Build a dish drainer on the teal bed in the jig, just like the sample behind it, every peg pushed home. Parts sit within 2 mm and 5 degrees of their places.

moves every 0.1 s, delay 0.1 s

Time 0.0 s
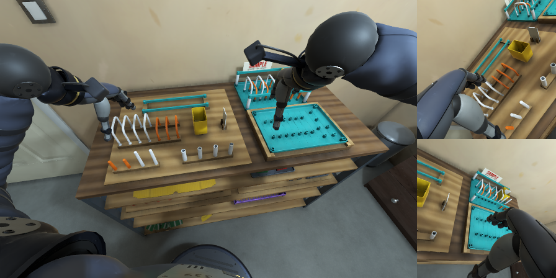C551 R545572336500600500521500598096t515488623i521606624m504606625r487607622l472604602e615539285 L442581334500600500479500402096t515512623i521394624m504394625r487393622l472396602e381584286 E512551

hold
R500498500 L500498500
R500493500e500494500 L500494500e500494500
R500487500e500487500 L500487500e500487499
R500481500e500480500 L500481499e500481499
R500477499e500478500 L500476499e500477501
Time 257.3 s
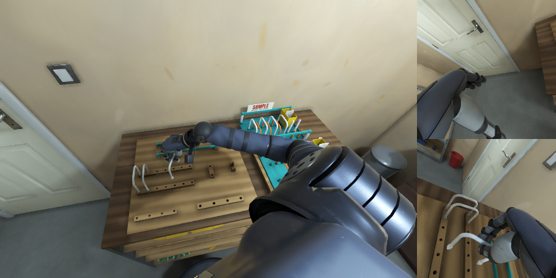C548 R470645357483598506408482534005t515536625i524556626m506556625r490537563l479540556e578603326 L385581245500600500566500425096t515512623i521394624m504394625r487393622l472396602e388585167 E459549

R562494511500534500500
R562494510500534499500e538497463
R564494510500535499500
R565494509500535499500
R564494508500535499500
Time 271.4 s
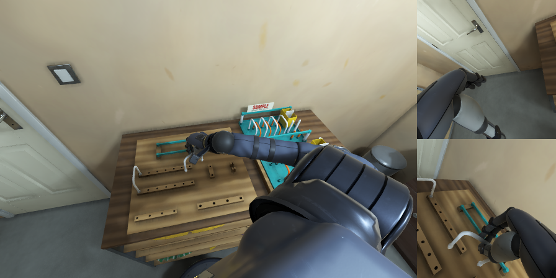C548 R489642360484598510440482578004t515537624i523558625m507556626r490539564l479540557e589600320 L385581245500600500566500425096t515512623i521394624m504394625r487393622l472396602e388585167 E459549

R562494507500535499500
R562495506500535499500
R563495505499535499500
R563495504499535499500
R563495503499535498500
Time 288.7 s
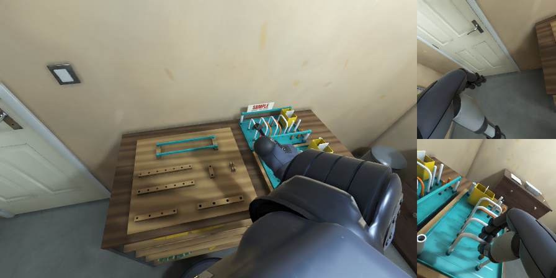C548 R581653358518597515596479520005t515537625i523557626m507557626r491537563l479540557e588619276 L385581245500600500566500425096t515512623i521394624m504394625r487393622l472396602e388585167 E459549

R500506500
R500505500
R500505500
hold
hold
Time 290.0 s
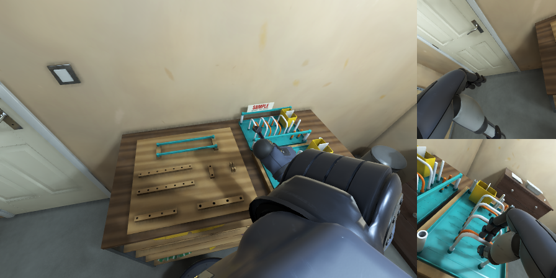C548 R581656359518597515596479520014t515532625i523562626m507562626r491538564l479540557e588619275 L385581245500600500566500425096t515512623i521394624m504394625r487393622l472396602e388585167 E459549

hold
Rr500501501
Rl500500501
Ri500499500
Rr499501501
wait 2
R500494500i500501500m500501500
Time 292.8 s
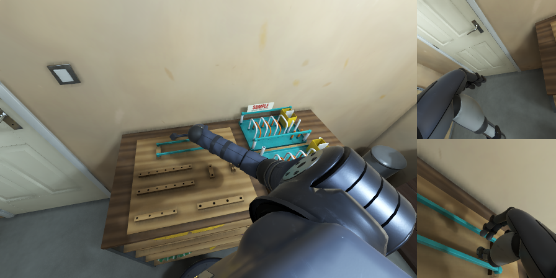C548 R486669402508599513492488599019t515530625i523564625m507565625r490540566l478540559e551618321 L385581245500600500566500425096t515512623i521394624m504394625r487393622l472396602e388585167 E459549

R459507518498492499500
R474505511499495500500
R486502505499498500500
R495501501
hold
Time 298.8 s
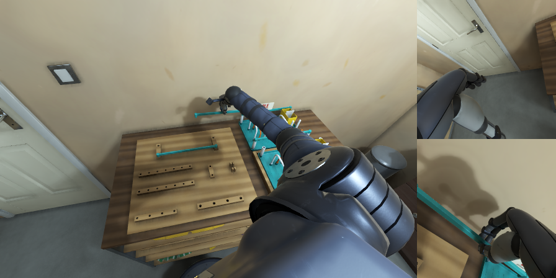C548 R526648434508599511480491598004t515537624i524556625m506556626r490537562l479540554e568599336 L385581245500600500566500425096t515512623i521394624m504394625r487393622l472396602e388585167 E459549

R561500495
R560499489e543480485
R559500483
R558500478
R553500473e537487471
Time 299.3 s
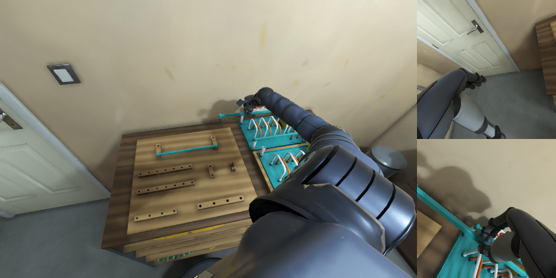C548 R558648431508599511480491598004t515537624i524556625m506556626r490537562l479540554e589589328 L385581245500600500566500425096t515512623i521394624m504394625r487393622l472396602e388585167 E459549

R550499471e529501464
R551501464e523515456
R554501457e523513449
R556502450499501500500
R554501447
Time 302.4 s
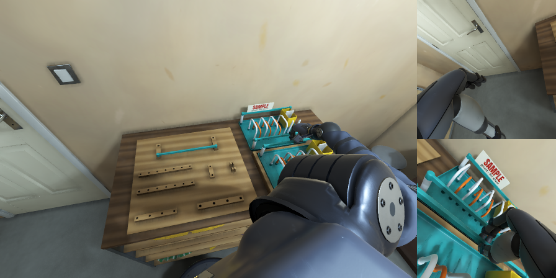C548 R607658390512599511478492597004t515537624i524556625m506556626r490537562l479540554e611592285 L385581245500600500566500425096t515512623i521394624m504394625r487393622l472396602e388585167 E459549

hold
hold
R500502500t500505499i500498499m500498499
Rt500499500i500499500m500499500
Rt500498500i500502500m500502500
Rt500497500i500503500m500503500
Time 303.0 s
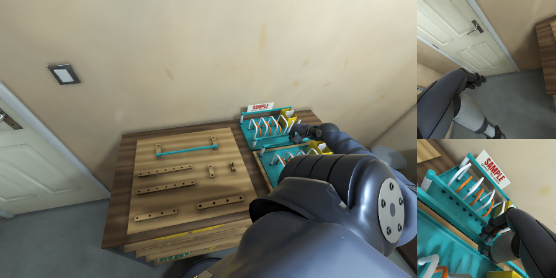C548 R607659390512599511478492597005t515536625i524556625m507556626r490537562l479540554e611593285 L385581245500600500566500425096t515512623i521394624m504394625r487393622l472396602e388585167 E459549

Rt500497500i500505500m500504500
Rt500494500i500507500m500507500r500501501l500500501
Ri500505500l500499502
Rl500499503
Rr500501501
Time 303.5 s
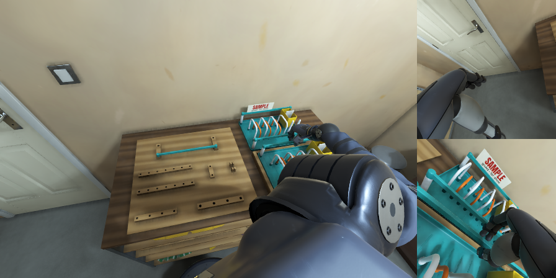C548 R607660390512599511478492597020t515529625i524564625m507564626r490538563l479539556e611593285 L385581245500600500566500425096t515512623i521394624m504394625r487393622l472396602e388585167 E459549

Rr500501501
Rr500501501l500500502
Rr500501501
Rr500501501
Rr500501501l500500501
Rr500501501
R500496500
R500490500
R498484500
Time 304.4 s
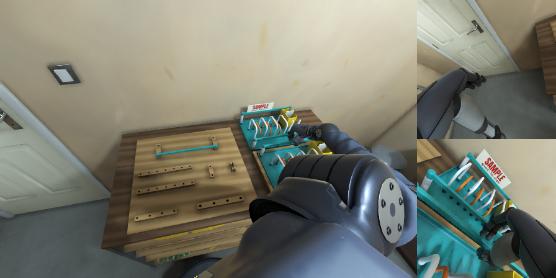C548 R607658390512599511478492597020t515529625i524564625m507564626r490540566l478539559e611592285 L385581245500600500566500425096t515512623i521394624m504394625r487393622l472396602e388585166 E459549

R494480499
R483482500
R469491500
R454498500
R441501500500500501500
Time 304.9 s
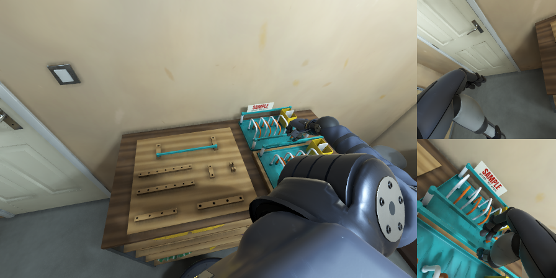C548 R600651390512599511478492597020t515529625i524564625m507564626r490540566l478539559e611592284 L385581245500600500566500425096t515512623i521394624m504394625r487393622l472396602e388585167 E459549

R434501501
R432501501
R432501500
R432501500500501501500
R432501500e473521523
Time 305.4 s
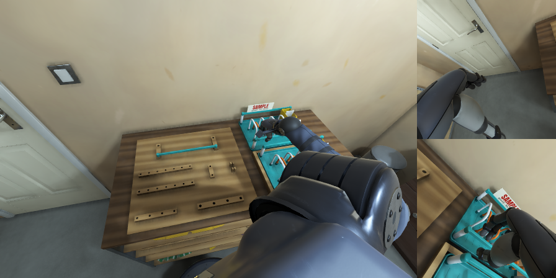C548 R566652390511599511479492597020t515529625i524564625m507564626r490540566l478539559e602604289 L385581245500600500566500425096t515512623i521394624m504394625r487393622l472396602e388585167 E459549

R432501501e470520525
R432501500
R432501500499500501500
R432501500
R432501500500500501500
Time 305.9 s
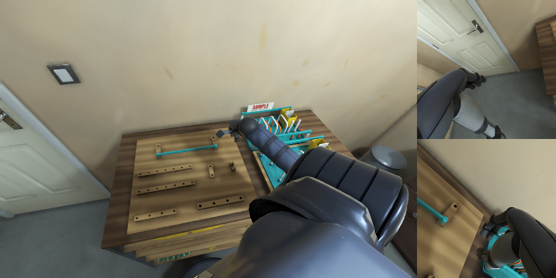C548 R530652390511599510480492598020t515529625i524564625m507564626r490540566l478539559e584616302 L385581245500600500566500425096t515512623i521394624m504394625r487393622l472396602e388585167 E459549

R432502500
R432504500500500501500
R433511500
R436523500500500501500
R445533500
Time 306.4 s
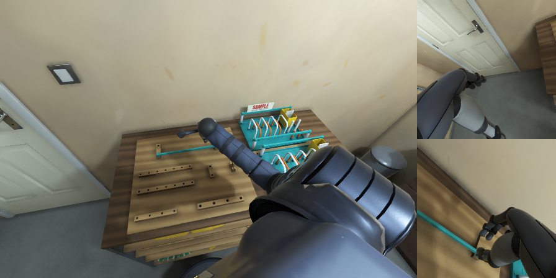C548 R490656391509599510480492598020t515529625i524564625m507564626r490540566l478539559e549624311 L385581245500600500566500425096t515512623i521394624m504394625r487393622l472396602e388585167 E459549

R458538499
R474533499501500501500
R488523500
R498512500
hold
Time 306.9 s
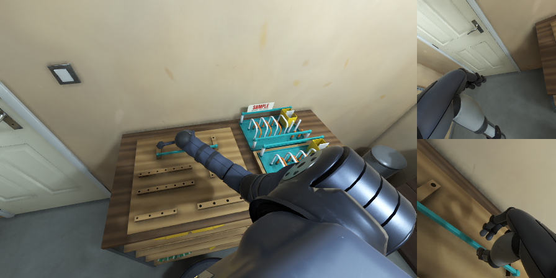C548 R473671391509599510480491598020t515529625i524564625m507564626r490540566l478539559e537625310 L385581245500600500566500425096t515512623i521394624m504394625r487393622l472396602e388585167 E459549

hold
hold
R500501501
R500502502
R501502502
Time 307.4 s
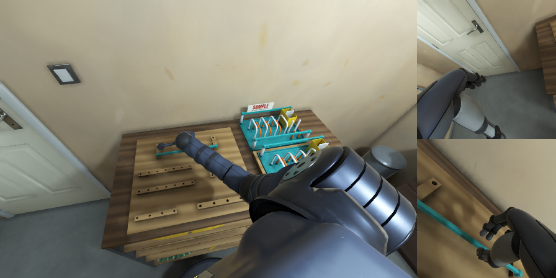C548 R473672391508599511481491598020t515529625i524564625m507564626r490540566l478539559e537625310 L385581245500600500566500425096t515512623i521394624m504394625r487393622l472396602e388585167 E459549

R501503502500501500500
R501507502
R500512501
R500513500
R500511500
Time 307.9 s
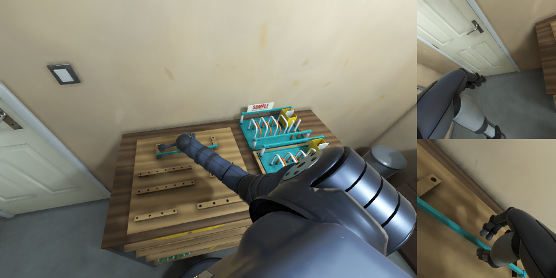C548 R474676392509599511481491598020t515529625i524564625m507564626r490540566l478539559e536625310 L385581245500600500566500425096t515512623i521394624m504394625r487393622l472396602e388585167 E459549

R500506500
R500502500
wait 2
Rt500506500i500496501m500494500
hold
Rt500506500i500495500m500494500
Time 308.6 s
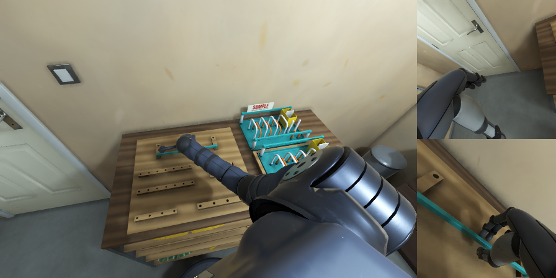C548 R474678392509599511481491598016t515531625i524563626m507562626r490540566l478539559e536625310 L385581245500600500566500425096t515512623i521394624m504394625r487393622l472396602e388585167 E459549

Rt500505500i500493500m500494500
Rt500505500i500493500m500494500
Rt500505500i500493500m500494500
Rt500503499i500497499m500498499
Rt501508497i499497498m499496497r500500499l501501499
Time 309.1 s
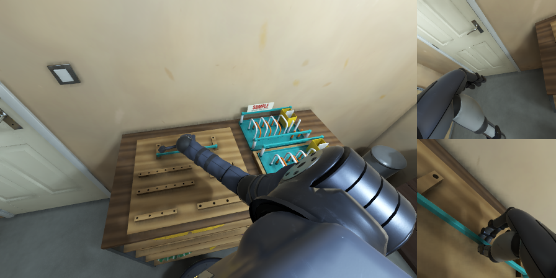C548 R474678392509599511481491598005t515536626i524555627m507555627r490540566l478539559e536625310 L385581245500600500566500425096t515512623i521394624m504394625r487393622l472396602e388585167 E459549

Rt501511496i498496498m499495497r500500497l501501497
hold
Ri499495498r500500497
Rr500500497l500500498
hold
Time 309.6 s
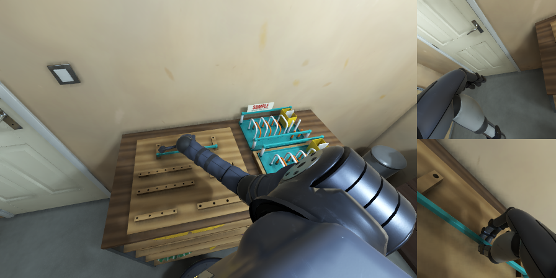C548 R474678392509599511481491598004t515537625i524555626m506555626r490540562l479540556e536625310 L385581245500600500566500425096t515512623i521394624m504394625r487393622l472396602e388585167 E459549

Rr500500497l500501498
hold
Rr499499500l501500498
hold
hold
Rr500499501
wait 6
R500497500
R500493500
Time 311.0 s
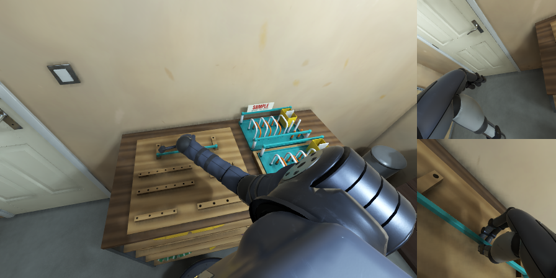C548 R474678392509599511481491598004t515537625i524555626m506555626r490538561l479540553e536625310 L385581245500600500566500425096t515512623i521394624m504394625r487393622l472396602e388585167 E459549

R501486500
R500480500
R500477500
R502475499e506498506
R508475497
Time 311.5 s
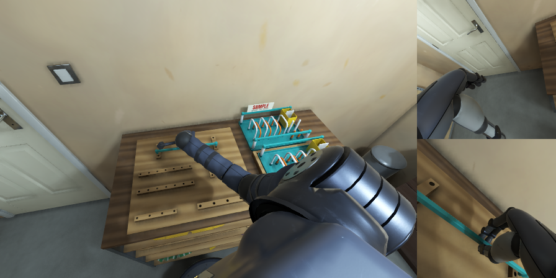C548 R474670392508599511481491598004t515537625i524555626m506555626r490538561l479540553e537625311 L385581245500600500566500425096t515512623i521394624m504394625r487393622l472396602e388585167 E459549

R516475494
R532475489
R546475483
R557475479
R563475477
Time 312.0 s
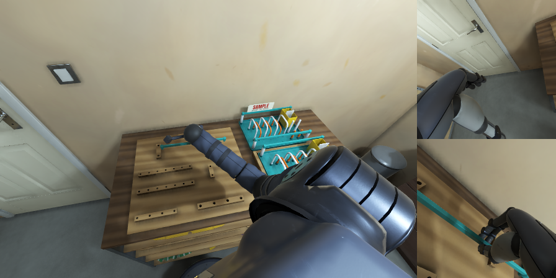C548 R487657387508599511481491598004t515537625i524555626m506555626r490538561l479540553e551625309 L385581245500600500566500425096t515512623i521394624m504394625r487393622l472396602e388585167 E459549

R565475477499500500500
R565475477e561483477
R564479477e559479472
R564484476
R565491476
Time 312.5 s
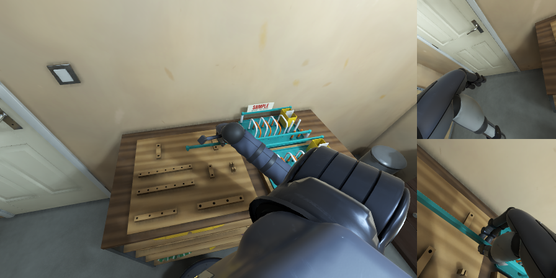C548 R520644375508599511481491598004t515537625i524555626m506555626r490538561l479540553e582619296 L385581245500600500566500425096t515512623i521394624m504394625r487393622l472396602e388585167 E459549

R565496477
R564499477
R564500477
R564500476e521469443
R564499477e505481442
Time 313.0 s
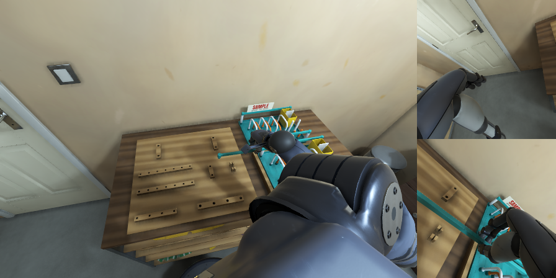C548 R557642361508599510481491598004t515537625i524555626m506555626r490538561l479540553e605601263 L385581245500600500566500425096t515512623i521394624m504394625r487393622l472396602e388585167 E459549

R565499477e488495444
R565500477e480503451
R563500476e482501461
R563501476e492491470
R562502477e494492479
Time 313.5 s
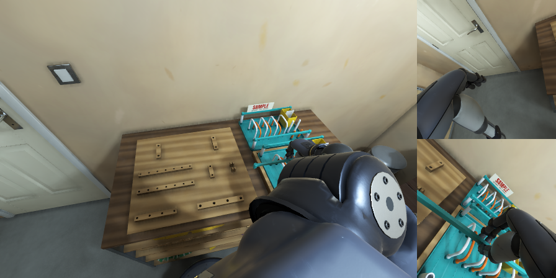C548 R592641348508599510481491598004t515537625i524555626m506555626r490538561l479540553e599598239 L385581245500600500566500425096t515512623i521394624m504394625r487393622l472396602e388585167 E459549

R558505479e489503488
R545517483e488509495
R532527488e493507499
R517525494
R507517498
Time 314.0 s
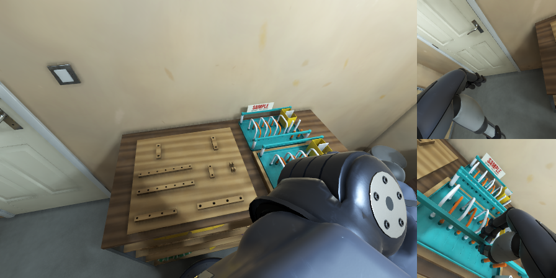C548 R615648339508599510481491598004t515537625i524555626m506555626r490538561l479540553e595600236 L385581245500600500566500425096t515512623i521394624m504394625r487393622l472396602e388585167 E459549

R502509499
hold
hold
hold
R499502501500500498500
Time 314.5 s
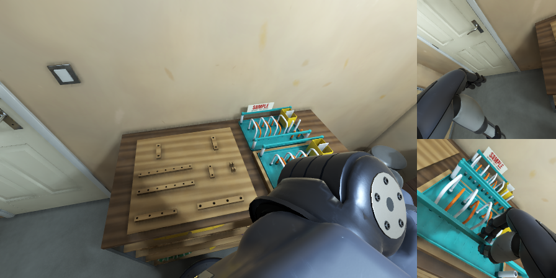C548 R617653339508599510481491598004t515537625i524555626m506555626r490538561l479540553e594601236 L385581245500600500566500425096t515512623i521394624m504394625r487393622l472396602e388585167 E459549

R499505501499500496500
R499506500
R499506500
R500506500
R500505500
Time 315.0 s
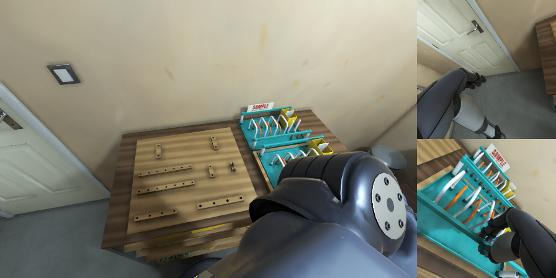C548 R617656339512599509481493598004t515537625i524555626m506555626r490538561l479540553e593602237 L385581245500600500566500425096t515512623i521394624m504394625r487393622l472396602e388585167 E459549

R500505500
R500505499
hold
hold
hold
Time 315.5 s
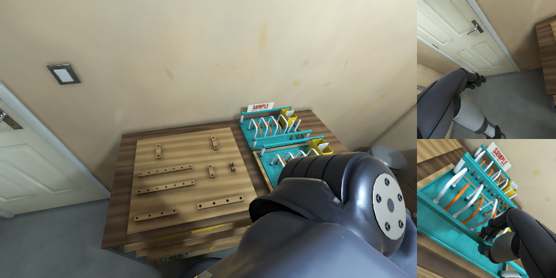C548 R617657339512599509481493598004t515537625i524555626m506555626r490538561l479540553e593603237 L385581245500600500566500425096t515512623i521394624m504394625r487393622l472396602e388585167 E459549

R500502500
R500504500
R500504500
R500504500
hold
hold
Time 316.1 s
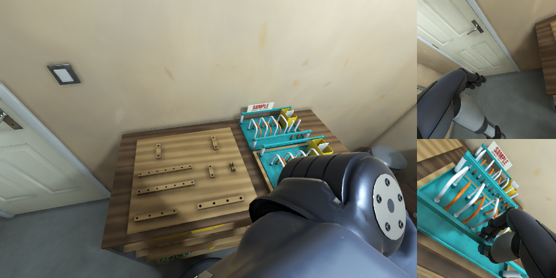C548 R617659339512599509481493598004t515537625i524555626m506555626r490538561l479540553e593604237 L385581245500600500566500425096t515512623i521394624m504394625r487393622l472396602e388585167 E459549

Rt501507498i499497499m500496499r500499501
Rt500503499i500499499m500499499r500500501
Rt500499500i500501500m500501500r500501500
Rt500498500i500502500m500502500r500501499
Rt500497500i500503500m500503500
Rt500496500i500504500m500504500
Rt500494500i500507500m500508500r500500502l500500503
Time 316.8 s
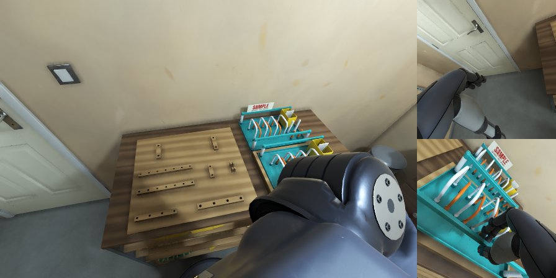C548 R617659339512599509481493598009t514534625i524558625m506558626r490539561l479540553e592604237 L385581245500600500566500425096t515512623i521394624m504394625r487393622l472396602e388585167 E459549

Rt500496500m500506500
Rm500504499l500499502
Rr500500502l500500502
hold
Rl500500502
Rr500501501l500500502
Rr500501501
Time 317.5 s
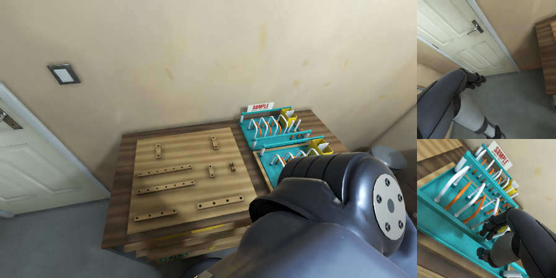C548 R617659339512599509481493598020t514529625i524564626m506565625r490539565l479540558e592604237 L385581245500600500566500425096t515512623i521394624m504394625r487393622l472396602e388585167 E459549

Rl500500502
Rt501496500i500504500m500503500r500501501
R500496500t501488500i500512500m500512500r500501501
R500491500t500481500i500519500m500519500
R500481500
R499471499
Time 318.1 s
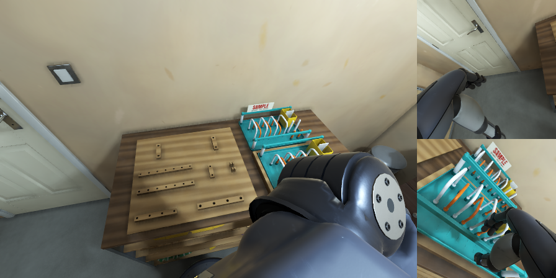C548 R617657339512599509481493598048t515516625i524579626m506579625r490540566l479539559e593603237 L385581245500600500566500425096t515512623i521394624m504394625r487393622l472396602e388585167 E459549

R498461494e505488491
R496455487e494498489
R492453477e479512487
R489455468e472514485
R488460465e472514487
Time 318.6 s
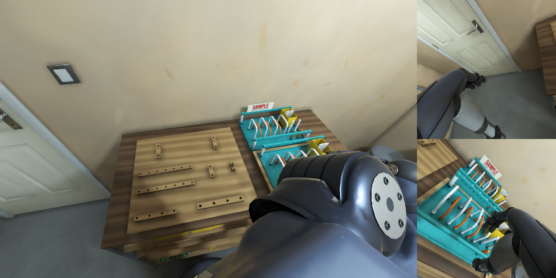C548 R614634331512599510481492598059t515510625i524584626m506584625r490540566l479539559e591601232 L385581245500600500566500425096t515512623i521394624m504394625r487393622l472396602e388585167 E459549

R490467469e476515493
R493479479e483513499
R497490489e491508502
R499497497e497504502
hold
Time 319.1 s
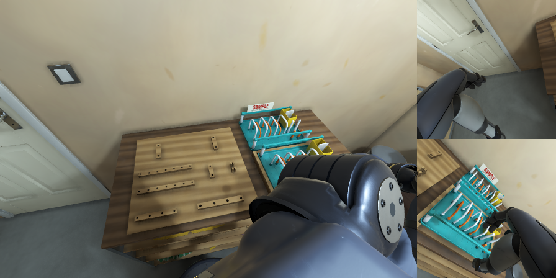C548 R611622320512599510481493598059t515510625i524584626m506584625r490540566l479539559e579608228 L385581245500600500566500425096t515512623i521394624m504394625r487393622l472396602e388585167 E459549

R500500500
hold
hold
hold
hold
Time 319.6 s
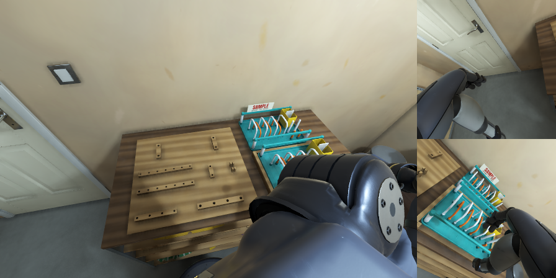C548 R611622320512599510481493598059t515510625i524584626m506584625r490540566l479539559e580608228 L385581245500600500566500425096t515512623i521394624m504394625r487393622l472396602e388585167 E459549

hold
hold
hold
hold
hold
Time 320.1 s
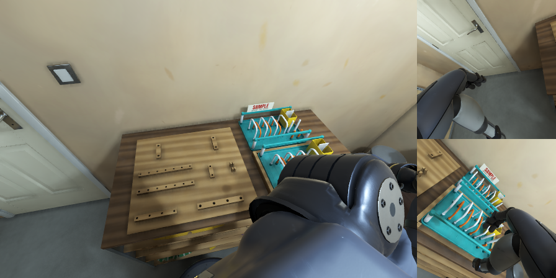C548 R611622320512599509481493598059t515510625i524584626m506584625r490540566l479539559e580608228 L385581245500600500566500425096t515512623i521394624m504394625r487393622l472396602e388585167 E459549

done
